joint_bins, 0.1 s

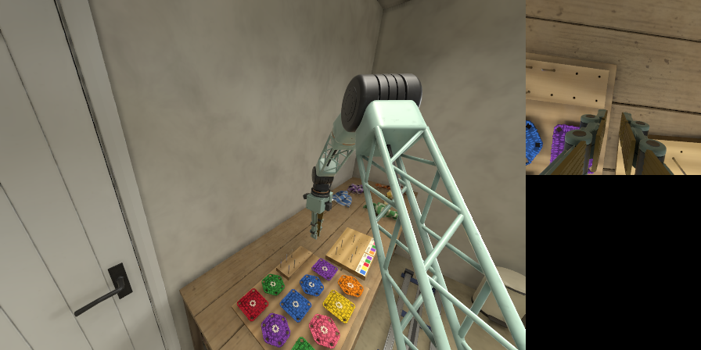R joints 5 42 93 -1 45 -48, 861 -77 151, 1 -1 -100, 70 -72 2, 20. Torso joints 125. Base. Camera 73 210 776, 94 0 -34, 0 -100 0

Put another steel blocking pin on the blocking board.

123 126 132 128 125 133 29 128 128 128 128
